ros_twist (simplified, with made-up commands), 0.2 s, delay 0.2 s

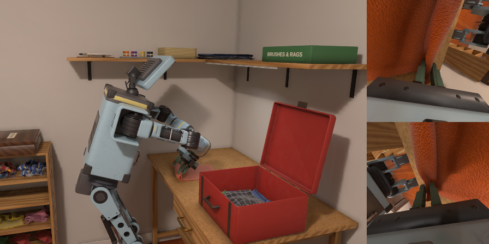R 369 29 39, -64 0 -76, 76 -1 -64, 12. L 391 208 35, -64 0 -76, -76 0 64, 13. Base. Camera -142 -1782 767, 27 94 -21, 96 -28 2

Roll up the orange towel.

right_twist: {linear: {x: 0.019, y: 0.000, z: -0.004}, angular: {x: 0.01, y: 0.11, z: 0.00}}
right_gripper: {position: 0.011}
left_twist: {linear: {x: 0.014, y: 0.002, z: -0.005}, angular: {x: 0.01, y: 0.14, z: 0.01}}
left_gripper: {position: 0.012}
cmd_vel: {linear: {x: 0.000, y: 0.000}, angular: {z: 0.00}}
